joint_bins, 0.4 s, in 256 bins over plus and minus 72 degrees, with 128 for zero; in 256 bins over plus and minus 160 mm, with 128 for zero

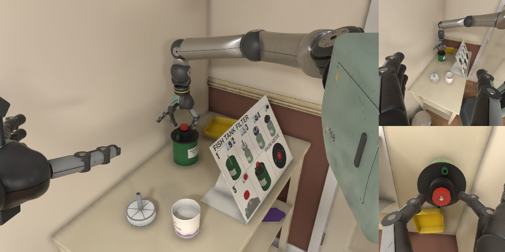R joints 57 67 -62 50 -80 -8 90, 470 -657 992, -1 0 -100, 93 -36 -1, 58, tips 0 -39 145, 23 102 129, 0 37 146, -23 103 129. L joints 89 46 -66 82 -61 56 141, 580 85 1435, -15 -95 -29, -98 18 -7, 126, tips 0 76 145, 23 -74 147, 0 -74 147, -23 -74 147. Torso joints 920. Base. Camera 364 466 1713, 6 -84 -54, -100 -5 -3

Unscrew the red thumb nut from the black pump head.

122 126 142 125 124 121 204 120 128 128 128 128 128 128 128 128 128 128 128 128 128 128 128 128 128 128 128 255 128 128 128 128 128 128 128 128 128 128 128 128 128 128 128 128
